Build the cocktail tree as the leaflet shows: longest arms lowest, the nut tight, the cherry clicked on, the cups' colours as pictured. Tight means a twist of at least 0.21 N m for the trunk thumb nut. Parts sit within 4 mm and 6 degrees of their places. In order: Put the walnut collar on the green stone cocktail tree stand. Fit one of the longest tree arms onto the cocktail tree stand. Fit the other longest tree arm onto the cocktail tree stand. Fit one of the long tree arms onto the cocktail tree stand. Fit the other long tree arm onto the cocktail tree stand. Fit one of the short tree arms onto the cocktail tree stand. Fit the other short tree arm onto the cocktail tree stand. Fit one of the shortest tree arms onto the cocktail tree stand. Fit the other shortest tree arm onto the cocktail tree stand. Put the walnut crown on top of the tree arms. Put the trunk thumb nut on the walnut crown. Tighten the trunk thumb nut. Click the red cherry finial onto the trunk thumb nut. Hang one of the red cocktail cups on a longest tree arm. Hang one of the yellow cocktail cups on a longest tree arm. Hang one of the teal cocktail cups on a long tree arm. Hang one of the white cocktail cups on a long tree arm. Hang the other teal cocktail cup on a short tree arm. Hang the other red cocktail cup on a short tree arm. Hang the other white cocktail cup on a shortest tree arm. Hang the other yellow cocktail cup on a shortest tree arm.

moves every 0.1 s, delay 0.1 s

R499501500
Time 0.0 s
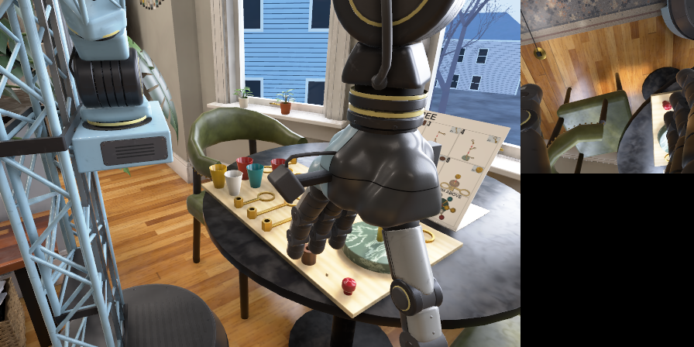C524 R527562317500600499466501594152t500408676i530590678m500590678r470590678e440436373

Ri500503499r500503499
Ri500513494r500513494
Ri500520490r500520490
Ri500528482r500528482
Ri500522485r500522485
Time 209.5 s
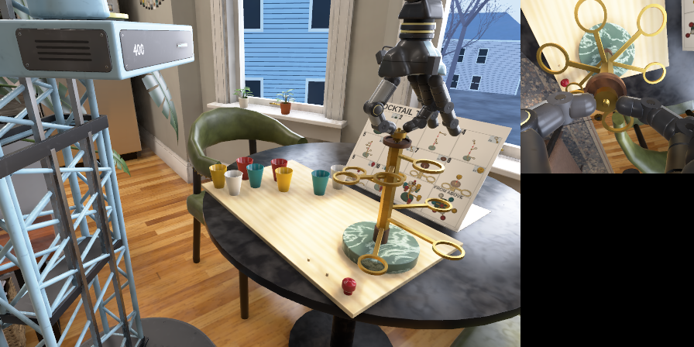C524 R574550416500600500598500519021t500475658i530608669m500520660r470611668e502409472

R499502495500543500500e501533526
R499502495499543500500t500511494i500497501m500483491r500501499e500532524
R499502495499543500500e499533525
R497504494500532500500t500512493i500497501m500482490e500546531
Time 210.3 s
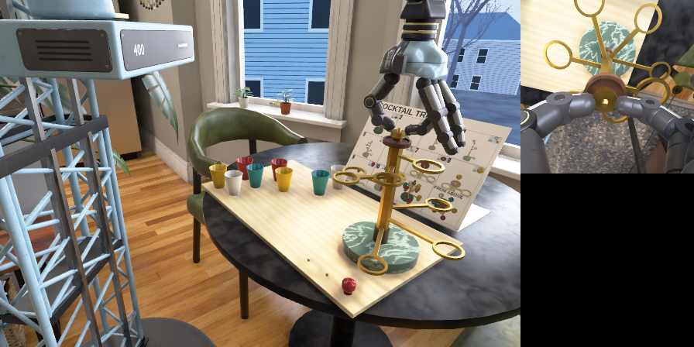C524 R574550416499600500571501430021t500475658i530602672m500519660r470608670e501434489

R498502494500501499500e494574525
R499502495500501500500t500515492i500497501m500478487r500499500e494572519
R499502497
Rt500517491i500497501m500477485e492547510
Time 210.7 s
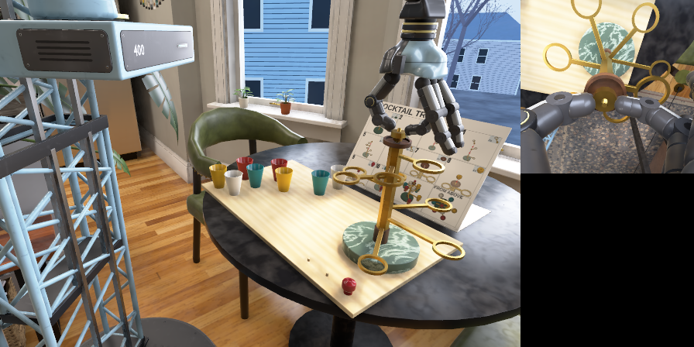C524 R574550416500600500569500428021t500474658i530598674m500518660r470604673e499463499

Re493537508
Ri500498501r500505497e493534508
Re493531507
Re493531508
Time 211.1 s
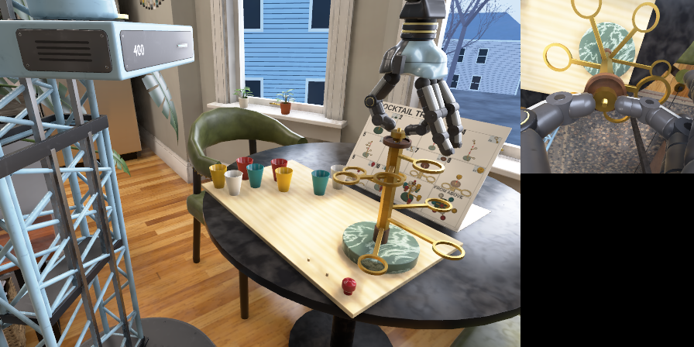C524 R574550416500600500569500428021t500474658i530596675m500519660r470604673e499465499

Re493531508
Re493531508
Re493531508
Re493531508
Re493531508
Re493531508
Re493531508
R499501497e493531508
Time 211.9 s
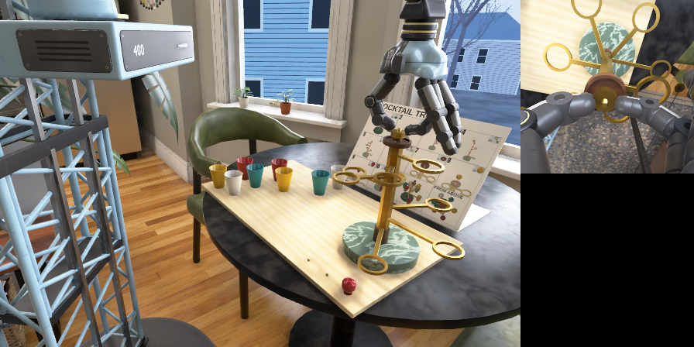C524 R574550416500600501569501428021t500474658i530596676m500519660r470608670e499465499

hold
hold
hold
hold
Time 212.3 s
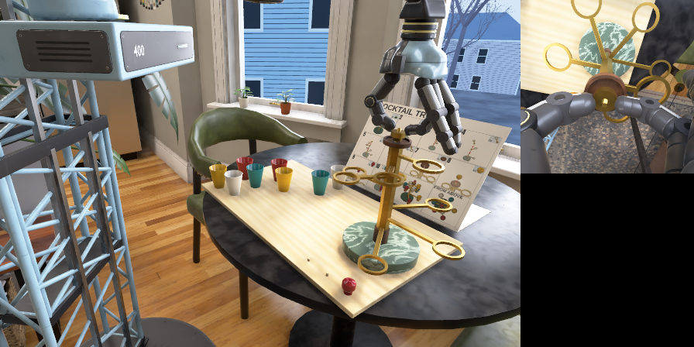C524 R574550416500600500569500428021t500475658i530595676m500519660r470608670e498470500

Rt500509496m500486493e494503505
R499502497499500499500t500501500m500498500e493498506
Rt500499500m500501500
R499502497500497500500
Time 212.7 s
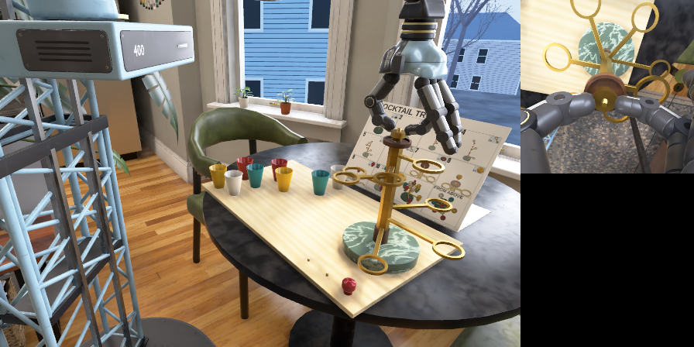C524 R574550416501600500569499428021t500474658i530595676m500518660r470608670e498468500

R499501497500482500500t500499500m500502500
R499500496500467500500t500498500m500502500e495508505
R498500496500460500500t500495500m500505500e495509505
R499501497500458500500t500493500i500514493m500508500r500508494e495508505
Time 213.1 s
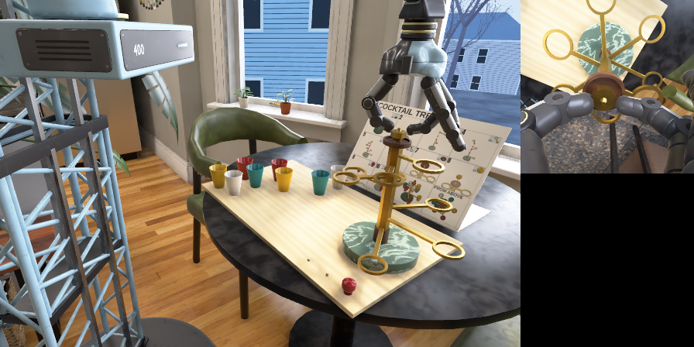C524 R574550415501600500588499453025t500472658i530595676m500520660r470608670e498467500

R499501498500458500500t500496500i500517491r500507495
R499500499500459501500t500500499i500520488r500513490e494507506
R498501499500460501500t500502500i500516489r500510492
R499500499500459500500t500502500i500512490r500509492e495508504
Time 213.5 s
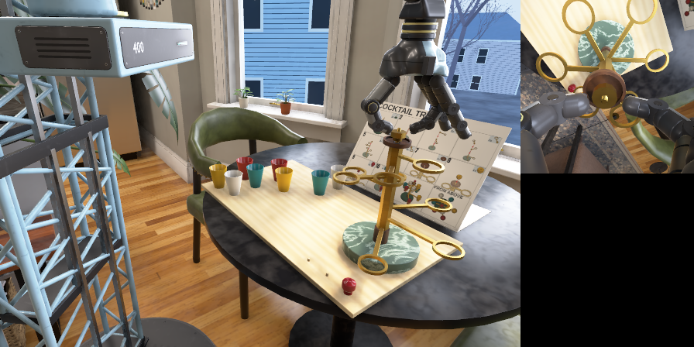C524 R574550415500600500599500514036t500468658i530614666m500527660r470617664e498467500

R499500498500459500500i500508494r500506495
R498500498500459500500t500501500e494509506
R499500499500459500500i500504496
R498501499500459500500i500502498r500501499e495509504
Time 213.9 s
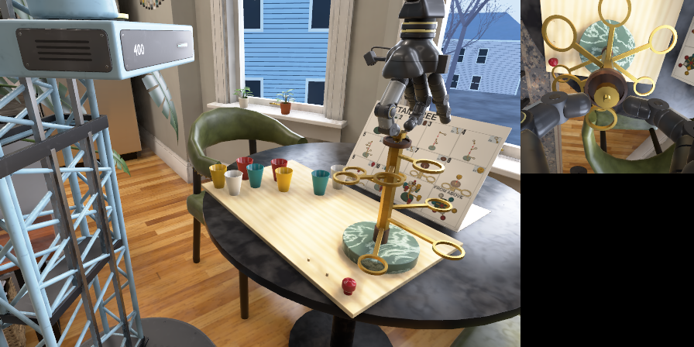C524 R574550416501600499567500574035t500470658i530623658m500528660r470624657e498467500

R498501498500459501500
R499500498500460501500e496509504
R499499498500460500500
R498501498501459500500e496508504
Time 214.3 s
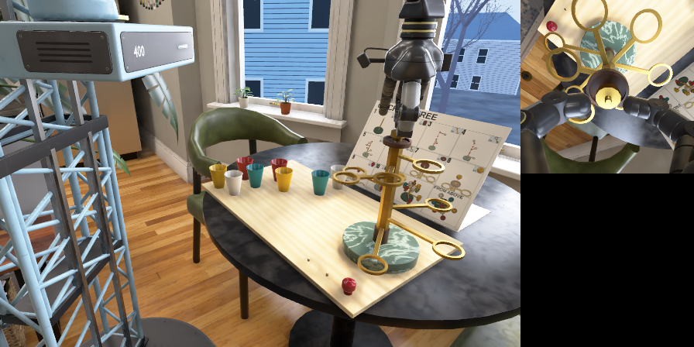C524 R574550416500600499520501598035t500470658i530625657m500528660r470625657e498467500

R498501499501459500500
R499500498500459500500e495508505
R499500498500459500500
R498501498500459500500e494509505
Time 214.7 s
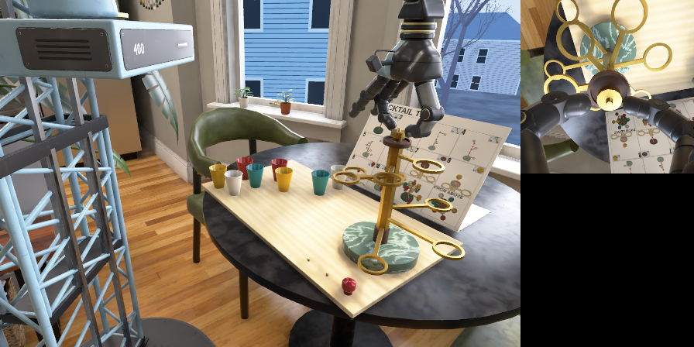C524 R574550416500600500452500588035t500470658i530625657m500528660r470625657e498466500

R498501498500459500500
R499500498500460500500e494509506
R499499498500460500500
R498501497500459500500e496509504
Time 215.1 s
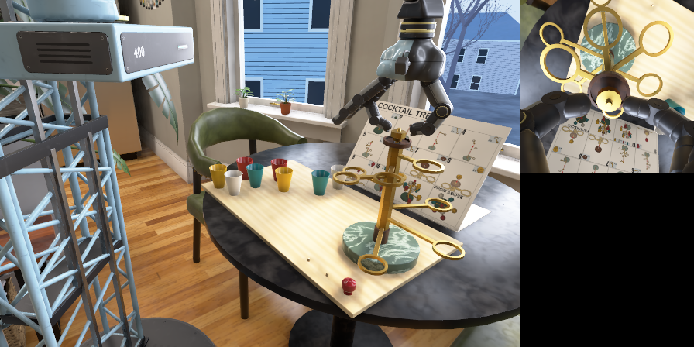C524 R573550416500600499410501545035t500470658i530625657m500528660r470625657e498466500

R499501498500459500500
R499500498500459500500e495508505
R499500498500459500500
R499501497500459500500e495508504
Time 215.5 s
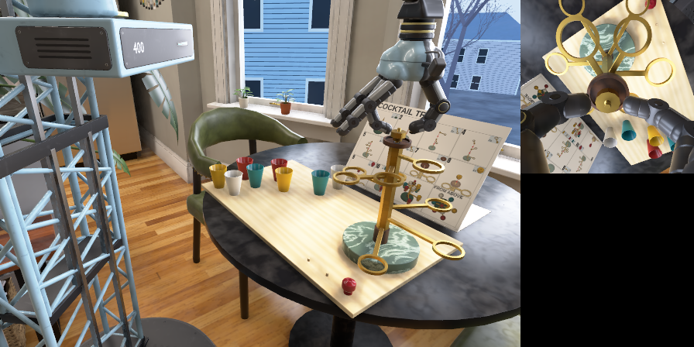C524 R574550415501600499401500484035t500470658i530625657m500528660r470625657e498466500

R499501498500460500500
R499499498500460500500e495508505
R499499498500459500500
R499502497500459501500e497508503
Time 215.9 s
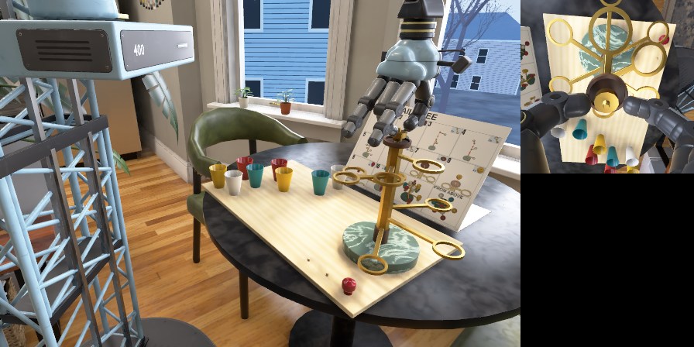C524 R574550415501600499423500436035t500470658i530625657m500528660r470625657e498466500

R499501498501459501500e496511504
R500499498501459500500
R499500498500459500500
R499501498500460500500e495507505
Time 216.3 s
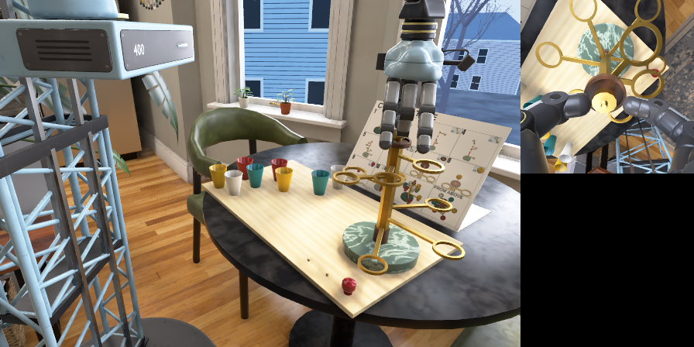C524 R574550415500600499482500402035t500470658i530625657m500528660r470625657e498465500

R499500498500460500500
R499500498500464500500e495508505
R499500498501479500500
hold
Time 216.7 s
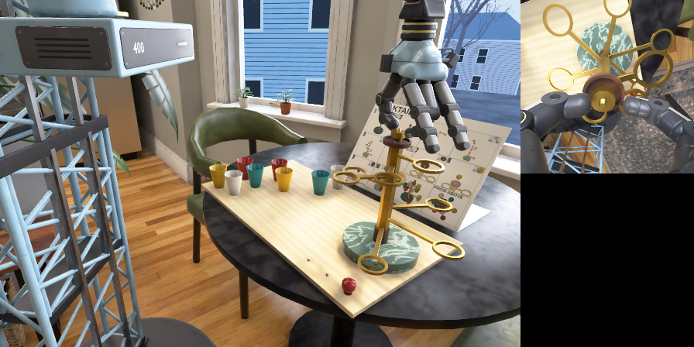C524 R574550415500600499529499404035t500470658i530625657m500528660r470625657e498465500

hold
hold
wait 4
Rt500502500m500497500
R499501499t500505500m500495500
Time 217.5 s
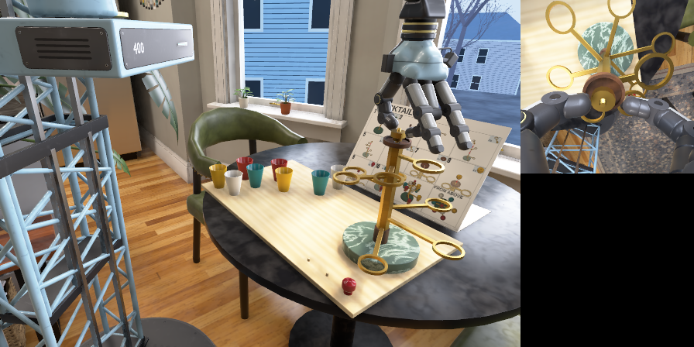C524 R574550415500600500530500405035t500470658i530625657m500528660r470625657e499465499

Rm500495500
R498501499t500504500m500495500
Rt500498500m500495500
Rm500495500
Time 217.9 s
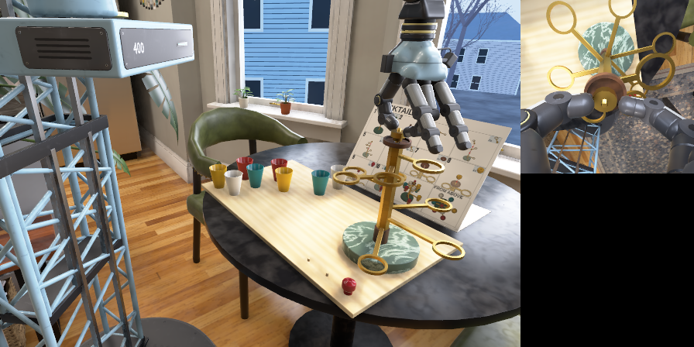C524 R574551416500600500530500405025t500474658i530625657m500522660r470625657e498465500

Rm500495500
R499500498500503500500m500495500
R499500499500517500500t500502499m500499499
R499501499500533500500t500505498i500498502m500495497r500497502e493511507
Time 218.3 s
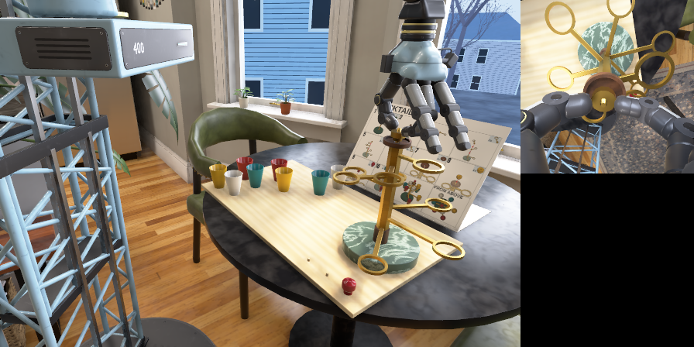C524 R574550415500600500526500403023t500471658i530625657m500518661r470625657e498465500

R498501499500540500500i500495504r500495504
R498501499500541500500t500505499i500494505m500494497r500494505e493511507
R498501499500542500500i500495504m500493497r500495504
R499500499500542500500i500495504m500492497r500495504e494510506
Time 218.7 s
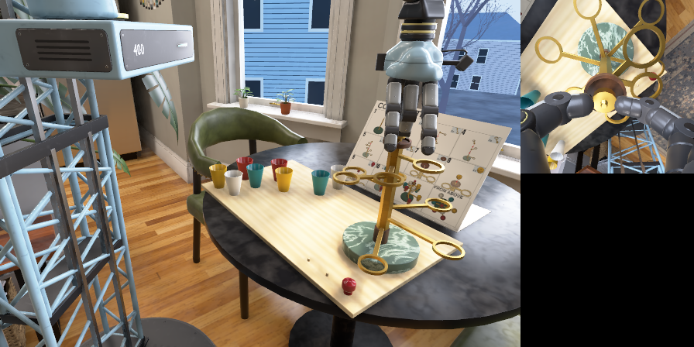C524 R573550415500600499460500408022t500473658i530619661m500519660r470619661e498466500

R499501499500542499500t500505498i500495504m500491496r500495504
R499501499500541499500t500505498i500495504m500490495r500496503e495509504
R500501499501541500500t500506498i500496503m500489495r500496503
R500500499500541500500e495510505
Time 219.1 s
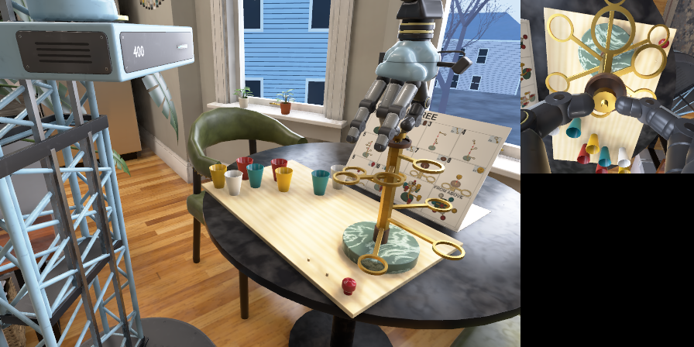C524 R573550415501600500418500442022t500474658i530614665m500519660r470614665e498466500

R501500499500541500500t500507497i500497502m500487494r500497502
R501501499500541500500i500497502m500486493r500497502e496510504
R501501499500540500500
R501501499500540499500t500507496i500497502m500484492r500497502
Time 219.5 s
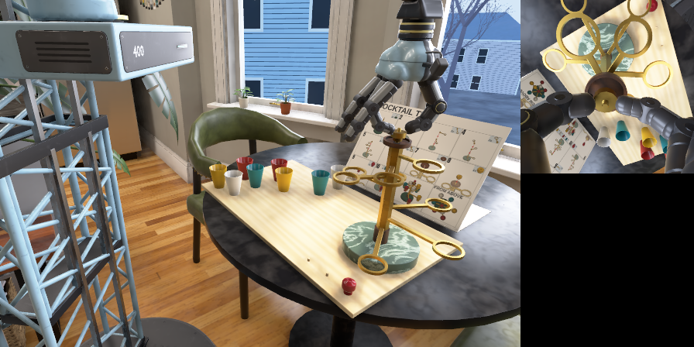C524 R573550416500600500400500501022t500475658i530611667m500520661r470611667e498466500

R501501499500540499500e495509505
R501501499500540500500t500508496i500497502m500482491r500496502
R502501498500539500500e497510503
R502501498500539499500t500509495i500497502m500481490r500497502
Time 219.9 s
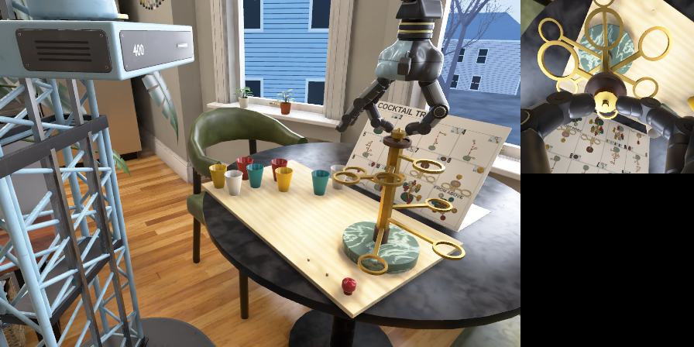C524 R573550416500600500422500563022t500475658i530608669m500520661r470607670e497466500

R502501498500540499500e495510505
R502501498500540500500t500510495i500497501m500480489r500497502
R502501497500540500500e497509503
R502501497500541499500t500511494i500497501m500478488r500497502
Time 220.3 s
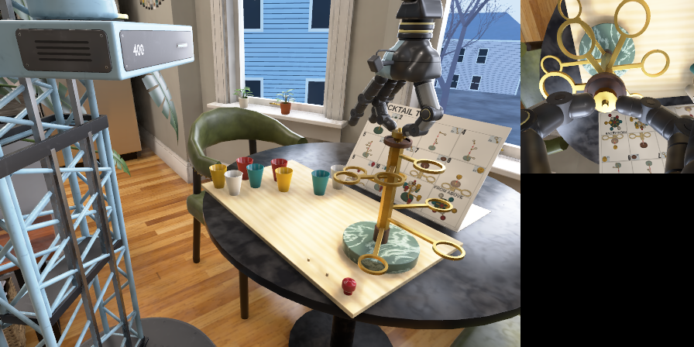C524 R573550416500600500471500596022t500475658i530605671m500520661r470604671e497466500

R501501497500541499500i500497502m500478487r500497502e496511504
R501501497500541500500
R501501497500541500500t500512493i500496502m500476486r500497501e497510503
R501501496500542500500
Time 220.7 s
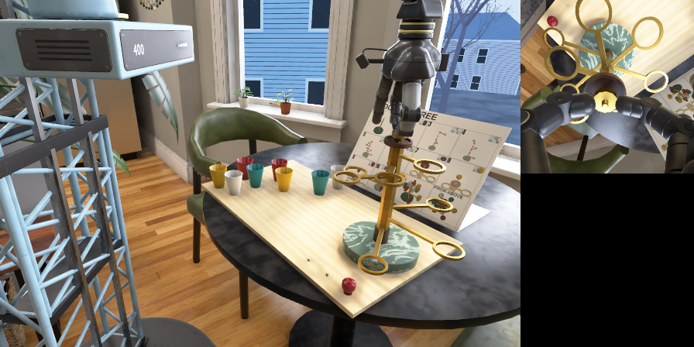C524 R573550417500600500525500597022t500475658i530602673m500519661r470602673e497467501

R501501496500542500500t500513492i500497502m500475485r500497501e498510502
R501501496500541499500e496510504
R500501496500541499500t500514492i500497501m500474484r500497502e495510505
R500501496500542500500e497509503
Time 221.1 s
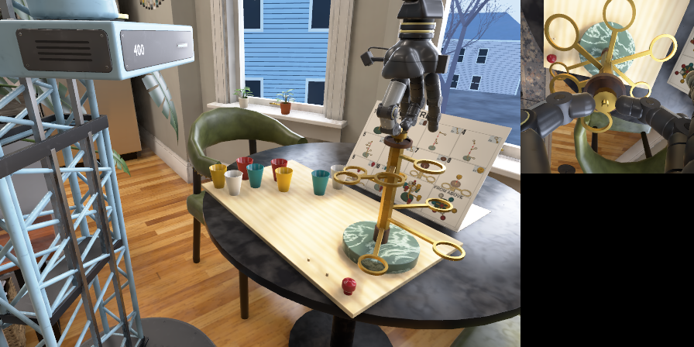C524 R574550417501600499582500558022t500474658i530599675m500519661r470599674e497467501

R500501495500542500500t500515492i500497501r500497502e497508503
R500501495500541500500e497508503
R499501495501541499500e497508503
R499501495500542499500e496508504
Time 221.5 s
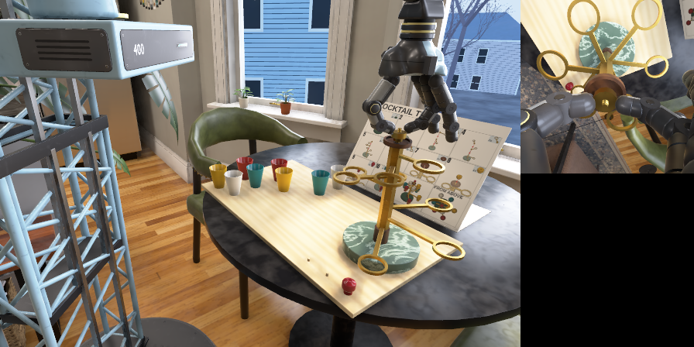C524 R574550417500600500600500499021t500474658i530596676m500519661r470596676e498467500

R499501495500542500500e496508504
R498501495500542500500e496510504
R498500495500536499500e497509505
R498501495500521499500
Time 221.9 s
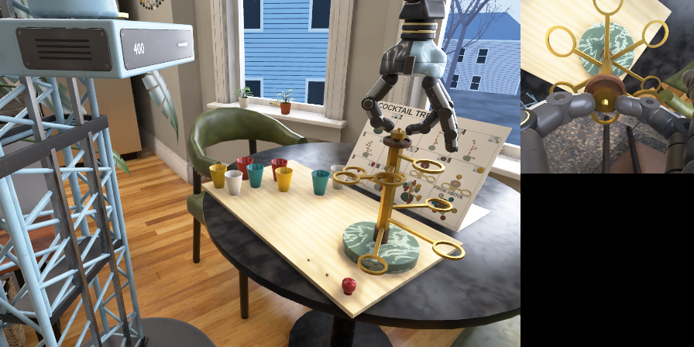C524 R574550416500600500585500447021t500474658i530596676m500519661r470596676e498468500

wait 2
Rt500514493i500499501m500476486r500499500
Rt500506497i500499500m500489495
Rt500499500i500500499m500499500r500501500
Ri500501500m500501500r500501500
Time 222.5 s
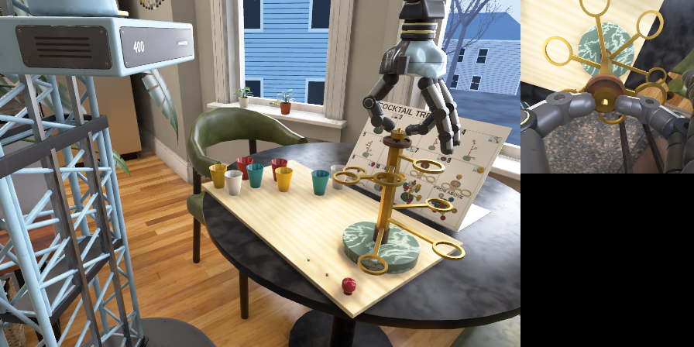C524 R574550416501600500578500438021t500474659i530595676m500519661r470595676e498467500

Rt500499500i500501500
Rt500499500m500502500
Rt500498500m500503500
Rt500494500i500505497m500507500r500505497
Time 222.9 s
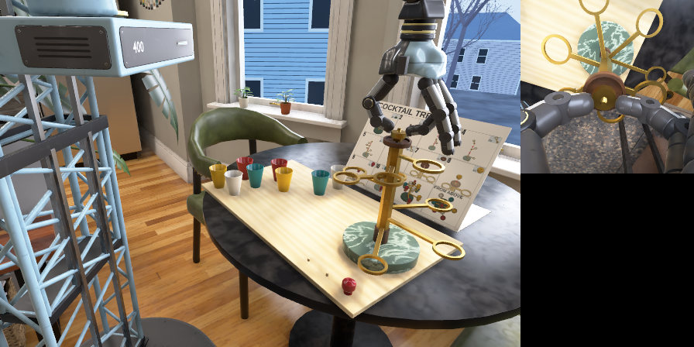C524 R574551415501600500578499438024t500473658i530596676m500520661r470596676e498468500

Rt500493499i500517491m500508499r500515491
Rt500497499i500519489r500517490
Rt500501499i500518488r500518488
Rt500503500i500512491m500501500r500515489
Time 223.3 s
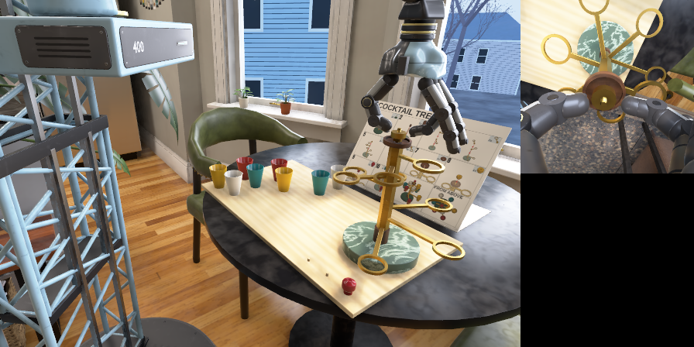C524 R574551415501600499578499438036t500467658i530610669m500527660r470608670e498468500

Ri500510492r500511491
Rr500507494
Ri500503497r500504497
R499500498500488500500i500502498
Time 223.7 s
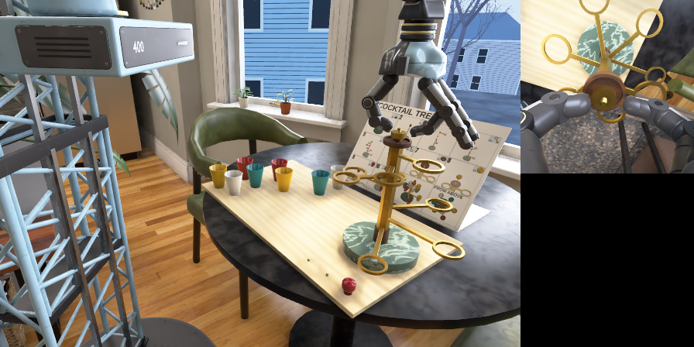C524 R574551415501600499579499438035t500470658i530623658m500528660r470623658e498468500

R499500498500471500500e496506503
R499500498500461500500e496508504
R499500498500458500500
R499499499500458500500e495508504
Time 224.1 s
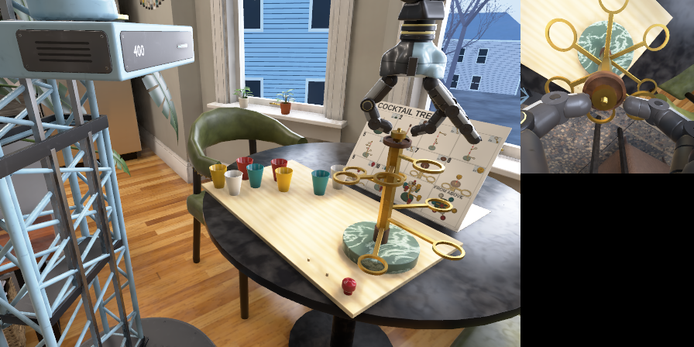C524 R574551415501600499595499469034t500470658i530624657m500528660r470625657e498468500

R498502499500459501500
R499500499500459501500e495509505
R500498499501459500500
R498501498501459500500e496510504
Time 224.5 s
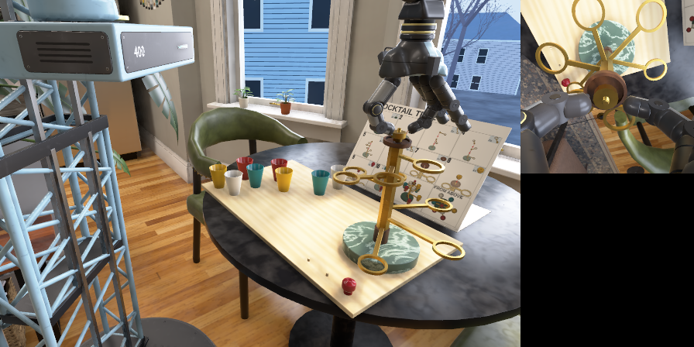C524 R574550416500600499595500531034t500470658i530624657m500528660r470625657e498467500

R498502498500459500500
R499501499500459500500
R499499499500459500500e495506504
R498500497500459500500
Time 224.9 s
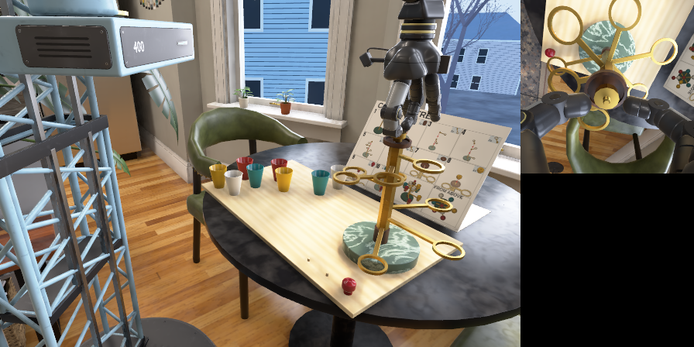C524 R574551416501600500559500581034t500470658i530624657m500528660r470625657e498467500

R498500498500459500500e495510505
R499499499500459500500
R498502498500459500500e494510505
R498502498500459500500
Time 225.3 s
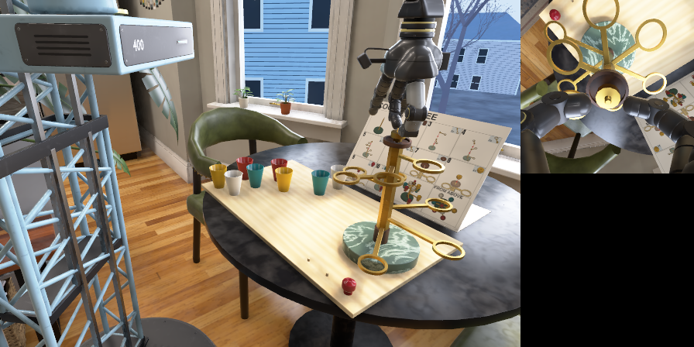C524 R574550416501600500501500600034t500470658i530624657m500528660r470625657e498467500

R499499498500459500500e495509505
R499498498500459500500
R498502497500459501500e495511505
R498502498500459500500
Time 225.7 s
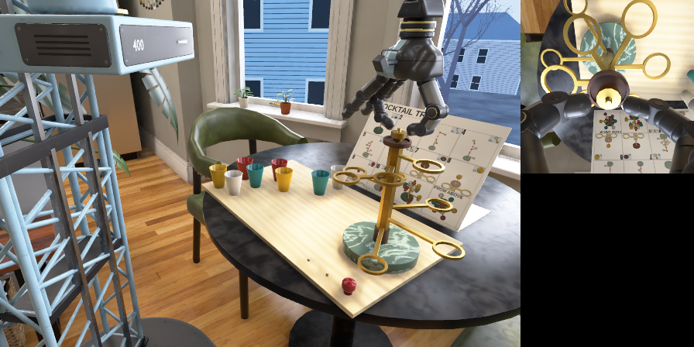C524 R574550416501600500443501582034t500470658i530624657m500528660r470625657e498467500

R499500499500459500500
R499499498500459500500e496508503
R499500497500459500500
R499501498500459500500e495510505
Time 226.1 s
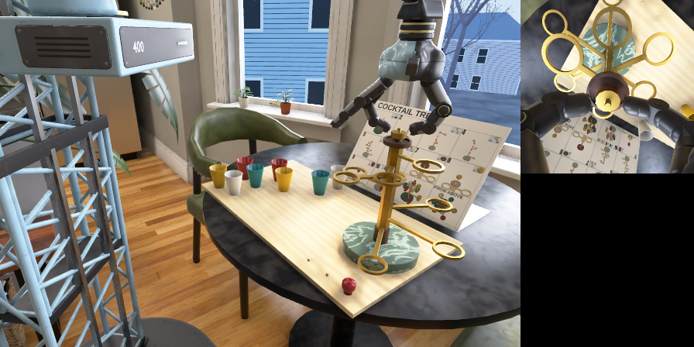C524 R573550416500600500406501534034t500470658i530624657m500528660r470625657e498468500

R499499498500459500500
R498501497500459500500e495509504
R499502498501459500500
R499500499500459500500e495510505
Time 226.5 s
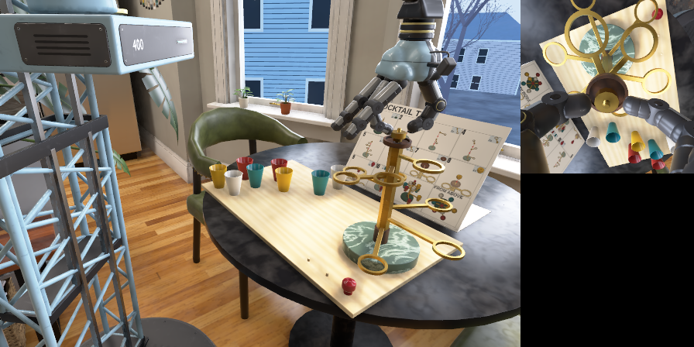C524 R573551415501600500406500465034t500470658i530624657m500528660r470625657e498468500

R499498498500459500500
R499501497500458500500e495510505
R500502497500459500500
R499500498500459500500
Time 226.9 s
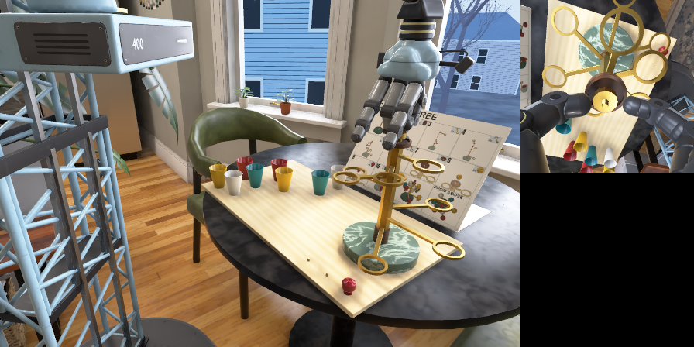C524 R573550415501600500438500421034t500470658i530624657m500528660r470625657e498469500

R498500498500459500500e495508504
R499500498500459500500
R500500498500459500500e496511504
R500499499500465500500
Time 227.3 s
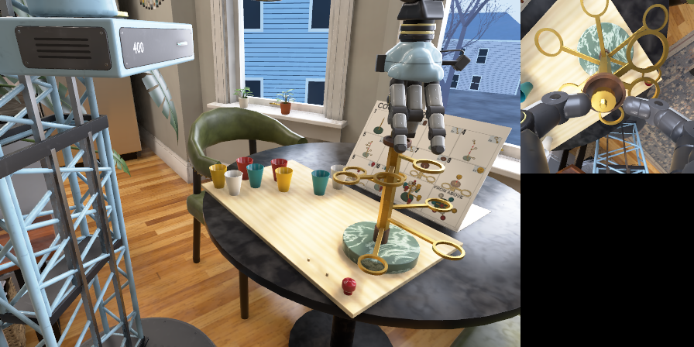C524 R574551415501600499495499400034t500470658i530624657m500528660r470625657e498469500

R499501498500481500500
hold
hold
Rt500501500m500499500
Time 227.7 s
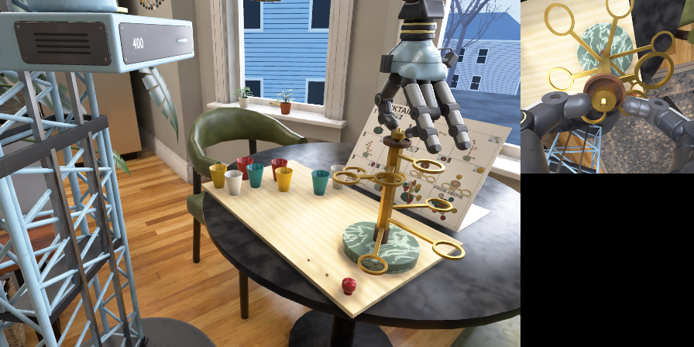C524 R574550415501600499528499404034t500470658i530624657m500528660r470625657e498469500

Rt500504500m500495500
R498501498t500505500
Rm500495500
Rt500499500m500495500
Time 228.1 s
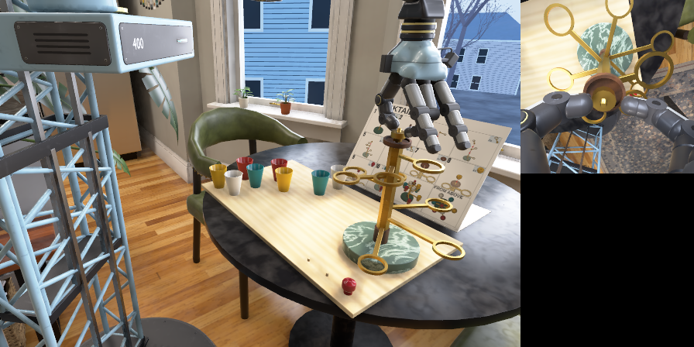C524 R574551415501600499527499404028t500473658i530624657m500524660r470625657e498469501

Rm500495500
Rm500495500
Rm500495500
Rm500495500
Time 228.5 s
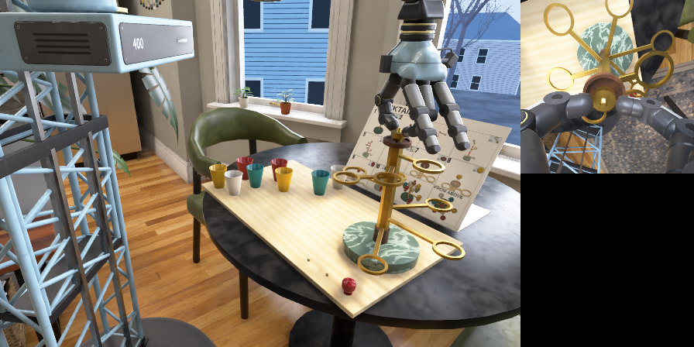C524 R574551415501600499527499404024t500472658i530624657m500519660r470625657e498469500

Rt500502500m500499500
Rt500505498i500498501m500495497r500499501
Ri500496504r500497502
Rt500506498i500494505m500493497r500496503
Ri500494505m500492496r500497503
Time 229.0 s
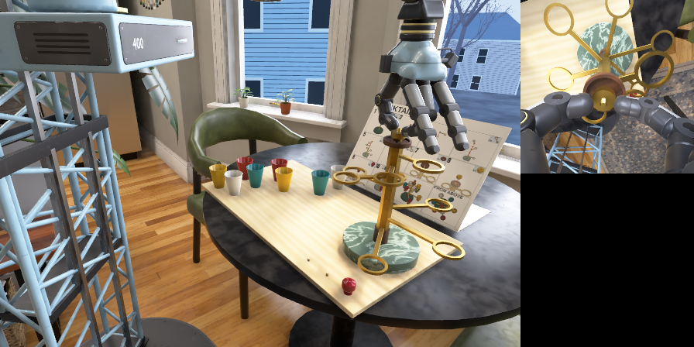C524 R574551415501600499527499404022t500472658i530623659m500518660r470622659e498469500

Rt500506498m500491496r500494505
Ri500495503r500493505
Rt500507497i500496503m500489495r500495504
Ri500496503r500496503
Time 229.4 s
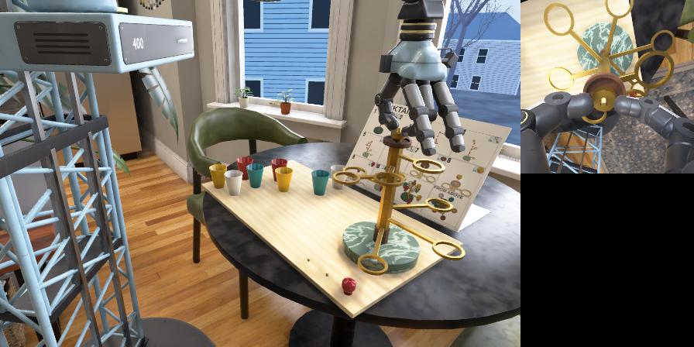C524 R574551415501600499527499404022t500473658i530615665m500518661r470615665e498469500

R499501498500501500500t500508497i500497503m500488494r500496503
R499501498500514500500
R499501498501530500500t500509496i500497502m500487493e496507504
R499501498501540500500i500499500m500486493r500497502
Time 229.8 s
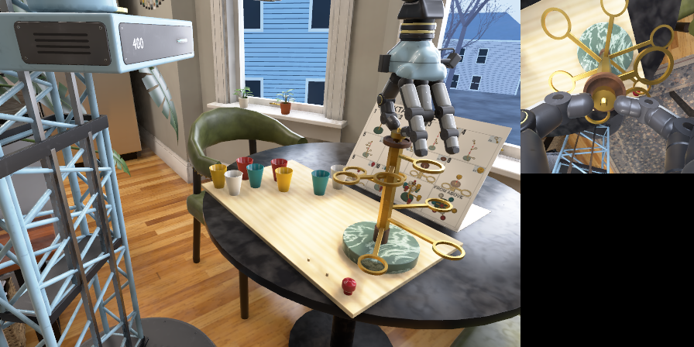C524 R574551415501600500506500400022t500473658i530612667m500518661r470611667e498469500

R499501498500542500500t500510496m500485492
R500501499500542500500i500497501m500484492r500497502e495508505
R500501499500542500500t500511495i500496503m500484491r500497501
R501501498500542500500i500495503m500482491r500497501e495508505
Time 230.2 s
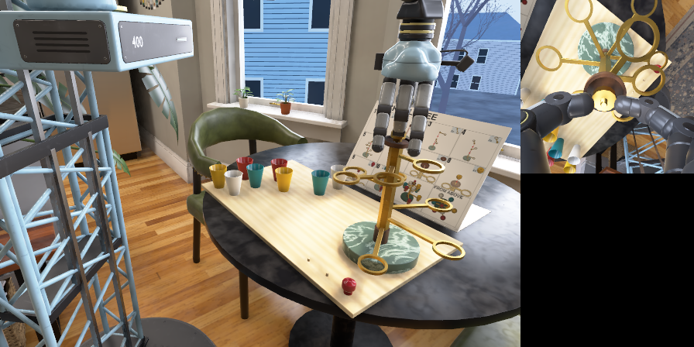C524 R573551415500600500453500412021t500473658i530609668m500518661r470609669e498468500

R501501498500542500500m500482490r500497502
R501501498500542500500t500512494i500497502m500481489r500497502e495507505
R501501498500542500500
R501501498500542500500i500497502m500479488r500497502e495507504
